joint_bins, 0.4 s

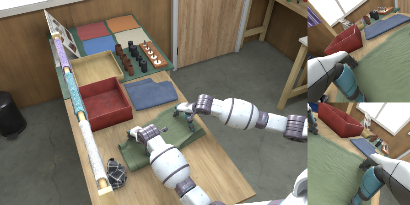R joints 61 10 -45 75 9 -68 40, 849 27 22, 2 0 -100, 100 5 2, 119, tips 22 -14 152, 30 130 153, 6 130 155. L joints 49 15 -4 78 13 -67 4, 859 319 22, 2 0 -100, -100 -5 -2, 119, tips 21 14 152, 30 -130 153, 6 -130 154. Torso joints 495. Base. Camera 65 724 1221, 60 -38 -71, -57 -82 -4

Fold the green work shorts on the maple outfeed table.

130 127 128 124 129 130 127 255 128 128 128 128 128 128 128 129 128 130 128 128 124 128 129 127 255 128 127 128 128 128 128 128 128 128 128 128 128 128
